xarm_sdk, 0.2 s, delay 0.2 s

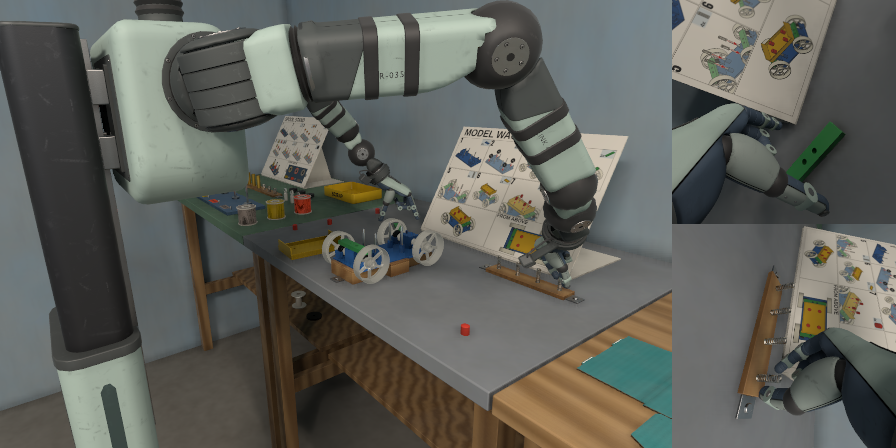R 617 -308 33, 38 -16 -91, 50 87 6, 11, tips 13 23 105, 13 56 106, 5 37 62, -9 33 55. L 650 173 38, 1 1 -100, -84 55 0, 60, tips 13 10 103, 13 -89 104, 5 -36 63, -8 -33 56. Base. Camera -120 -728 374, 51 81 -28, 84 -54 -4
right.set_servo_cartesian([616.6, -307.7, 33.0, 176.4, 24.0, 148.8])
right.set_gripper_position(115)
right.move_thumb(12.7, 22.8, 104.7)
right.move_index(12.6, 56.0, 105.6)
right.move_middle(5.3, 36.5, 62.3)
right.move_ring(-8.5, 33.5, 55.1)
left.set_servo_cartesian([649.8, 173.0, 38.3, -179.9, 1.1, -123.1])
left.set_gripper_position(633)
left.move_thumb(12.9, 10.1, 103.4)
left.move_index(12.8, -88.7, 103.9)
left.move_middle(5.3, -36.4, 62.5)
left.move_ring(-8.4, -33.3, 55.8)
base.move(0.0, 0.0, 0.0)

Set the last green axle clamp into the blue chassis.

right.set_servo_cartesian([616.6, -307.6, 33.1, 176.4, 24.0, 148.8])
right.move_thumb(12.8, 22.5, 104.9)
right.move_index(13.0, 55.5, 105.4)
right.move_middle(5.2, 36.7, 61.7)
right.move_ring(-8.5, 33.5, 55.2)
left.set_servo_cartesian([649.7, 169.6, 24.7, -180.1, 0.1, -120.4])
left.set_gripper_position(493)
left.move_thumb(12.9, -0.1, 104.5)
left.move_index(12.8, -77.9, 105.4)
left.move_middle(5.2, -36.6, 62.6)
left.move_ring(-8.0, -33.3, 56.1)
base.move(0.0, 0.1, 0.0)
